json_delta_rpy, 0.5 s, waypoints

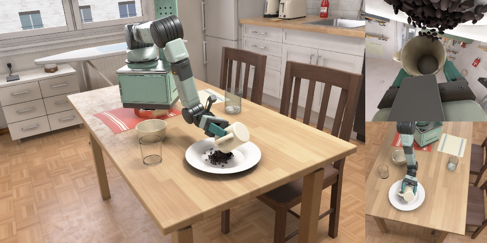R 419 460 105, 63 77 -7, -73 56 -39, 76. Camera 1432 620 609, -87 -29 -40, -28 96 -7

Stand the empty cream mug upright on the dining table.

{"arm": {"position": {"x": -0.5, "y": -2.0, "z": 4.5}, "rotation": {"roll": 2.4, "pitch": -1.0, "yaw": -0.1}, "grip": 0.67}}
